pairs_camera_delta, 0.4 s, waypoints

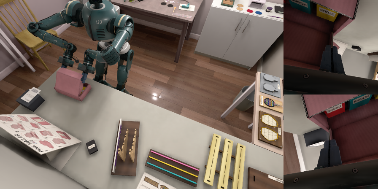R -604 -156 1137, -36 93 2, 88 35 -34, 1. L -425 -93 1093, -28 96 1, 96 28 -8, 1. Base. Camera 976, 1 -56 -83

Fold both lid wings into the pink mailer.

R: position x=+2 y=+3 z=+25 rotation rx=-10.1 ry=-3.2 rz=+2.8 grip=-1 | L: position x=+6 y=+6 z=+23 rotation rx=-12.1 ry=-4.1 rz=+1.6 grip=-1 | base forward=+0 left=+0 turn_left=+0.0
